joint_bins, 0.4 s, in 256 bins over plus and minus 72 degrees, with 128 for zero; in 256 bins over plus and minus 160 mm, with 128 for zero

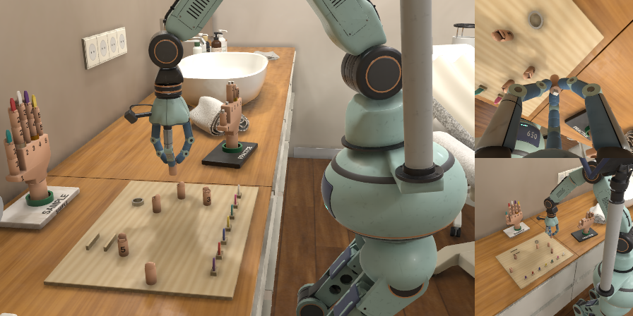R joints -14 22 111 -3 38 99, 426 109 85, 0 0 -100, 11 -99 0, 13, tips 0 -12 146, 14 8 146, -13 8 146. Torso joints 272. Base. Camera 150 1108 482, 12 -93 -36, -99 -12 -1

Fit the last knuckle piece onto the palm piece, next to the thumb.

141 108 137 130 138 123 25 128 132 125 122 124 122 133 125 122 128 128 128 128
